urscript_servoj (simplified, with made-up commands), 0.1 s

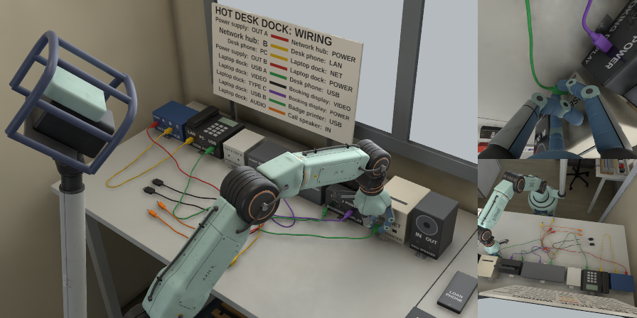R joints 17 29 63 7 66 -19, 624 -168 48, 15 -1 -99, 99 1 15, 23, tips 0 28 102, 9 4 146, -19 7 149. Torso joints 41. Base. Camera -501 -759 1179, 59 56 -58, 65 -76 -7
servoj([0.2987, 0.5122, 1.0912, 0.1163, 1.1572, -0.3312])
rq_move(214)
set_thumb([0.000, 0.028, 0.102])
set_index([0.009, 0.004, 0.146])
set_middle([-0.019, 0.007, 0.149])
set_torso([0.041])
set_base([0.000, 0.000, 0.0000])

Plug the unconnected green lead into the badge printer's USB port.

servoj([0.3058, 0.4602, 1.2064, 0.1466, 1.0181, -0.3418])
rq_move(241)
set_index([-0.006, 0.008, 0.140])
set_middle([-0.002, 0.008, 0.142])
set_base([0.000, 0.000, -0.0001])
